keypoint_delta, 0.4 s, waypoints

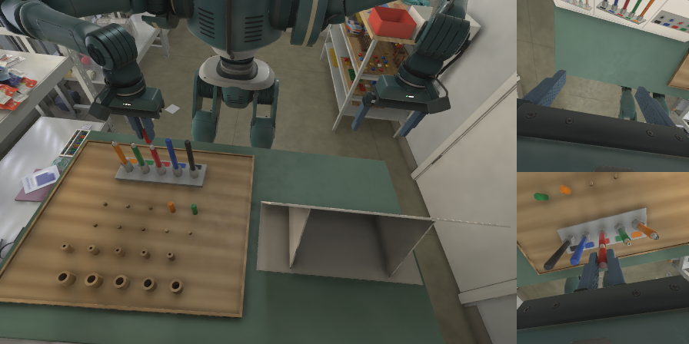R -235 439 421, -1 100 0, -100 -1 5, 14. L 327 377 429, 0 100 0, -100 0 6, 110. Base. Camera 1420, 7 80 59, 100 -9 0

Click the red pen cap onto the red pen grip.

R501502502487500501515500500 L500500500 B500500500
